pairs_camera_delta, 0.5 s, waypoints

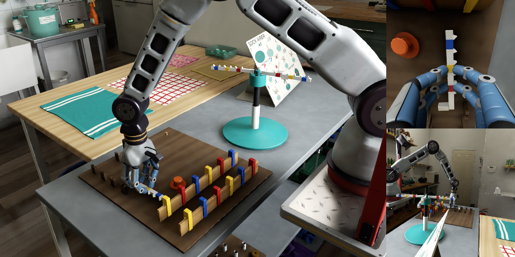R -144 160 957, 4 87 49, -62 40 -67, 6, tips 19 -11 146, 18 11 146, -18 11 146, -18 -11 145. Base. Camera 1499, -4 -87 -49

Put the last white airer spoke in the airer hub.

position x=-2 y=-43 z=-24 grip=-6 thumb thumb_x=+0 thumb_y=+16 thumb_z=-8 index index_x=+0 index_y=-25 index_z=-13 middle middle_x=+0 middle_y=-22 middle_z=-11 ring ring_x=+0 ring_y=+21 ring_z=-11 | base forward=+0 left=+0 turn_left=+0.0
